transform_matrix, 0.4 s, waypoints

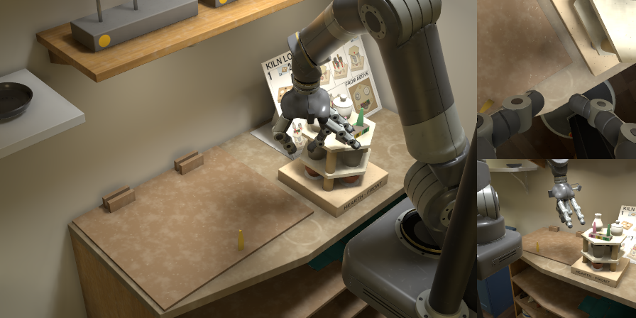R 468 -70 238, 6 -8 -99, -58 -81 3, 26, tips 0 -26 176, 30 125 157, 0 24 178, -30 125 157. Base. Camera -350 921 1163, 58 -55 -60, -69 -73 1
matrix: 0.811 -0.582 0.062 0.468 -0.577 -0.813 -0.085 -0.070 0.100 0.033 -0.994 0.238; gripper: 0.026; thumb: 0.000 -0.026 0.176; index: 0.030 0.125 0.157; middle: 0.000 0.024 0.178; ring: -0.030 0.125 0.157
base: 0.000 0.000 0.000

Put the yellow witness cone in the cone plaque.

matrix: 0.790 -0.612 0.023 0.473 -0.612 -0.791 -0.023 0.065 0.033 0.004 -0.999 0.146; thumb: 0.000 -0.025 0.175; middle: 0.000 0.023 0.178
